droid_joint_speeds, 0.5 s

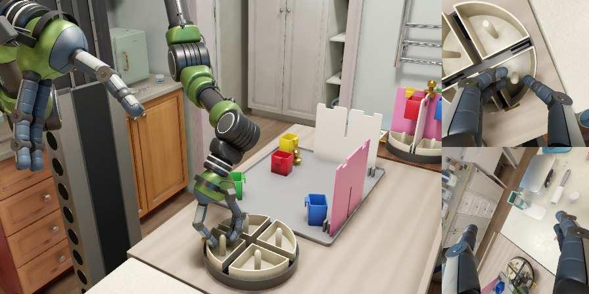R joints 30 18 120 43 -75 119, 631 -432 443, 65 -21 -73, -68 -59 -44, 126, tips 0 -75 146, 12 74 147, -12 74 147. L joints -28 24 60 41 -72 78, 567 -112 68, 24 -10 -97, -44 -90 -2, 25, tips 0 22 146, 12 -21 147, -12 -20 147. Torso joints 826. Base. Camera 1049 -656 629, -60 68 -43, 76 65 -3

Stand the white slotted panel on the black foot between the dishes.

[0.00, 0.00, 0.00, 0.00, 0.00, 0.00, 0.00, 0.000, 0.000, 0.000, 0.000, 0.000, 0.000, 0.000, 0.000, 0.000, 0.07, -0.13, 0.47, -0.39, -0.57, -0.49, 0.78, 0.000, 0.000, 0.000, 0.000, 0.000, 0.000, 0.000, 0.000, 0.000, 0.000, 0.000, 0.000, 0.000]
